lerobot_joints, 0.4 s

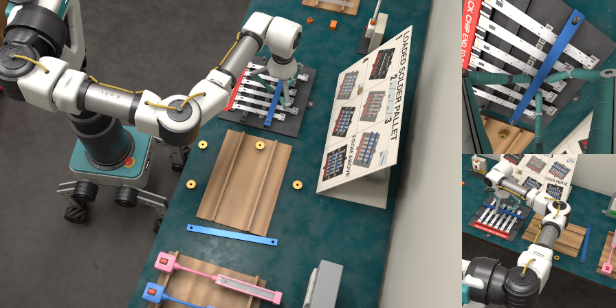R joints 86 11 -89 81 81 -87 79, 647 54 -1, 0 1 -100, 99 -17 0, 34, tips 0 -23 168, 20 11 167, -20 11 167. Torso joints 284. Base. Camera 674 -793 1253, -10 45 -89, 99 15 -4
{"j1.pos": 86.0, "j2.pos": 11.5, "j3.pos": -88.9, "j4.pos": 81.0, "j5.pos": 81.1, "j6.pos": -87.1, "j7.pos": 79.2, "grip.pos": 19, "thumb_x.pos": 0.0, "thumb_y.pos": -23.4, "thumb_z.pos": 167.7, "index_x.pos": 20.2, "index_y.pos": 11.4, "index_z.pos": 167.0, "middle_x.pos": -20.2, "middle_y.pos": 11.3, "middle_z.pos": 167.4, "t1.pos": 283.7, "forward.pos": 0.0, "left.pos": 0.0, "turn_left.pos": 0.0}

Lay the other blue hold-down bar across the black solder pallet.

{"j1.pos": 87.8, "j2.pos": 18.6, "j3.pos": -87.1, "j4.pos": 86.9, "j5.pos": 82.8, "j6.pos": -89.2, "j7.pos": 87.0, "grip.pos": 21, "thumb_x.pos": 0.0, "thumb_y.pos": -25.4, "thumb_z.pos": 167.7, "index_x.pos": 22.1, "index_y.pos": 12.4, "index_z.pos": 168.0, "middle_x.pos": -22.2, "middle_y.pos": 12.7, "middle_z.pos": 167.2, "t1.pos": 283.9, "forward.pos": 0.0, "left.pos": 0.1, "turn_left.pos": 0.0}
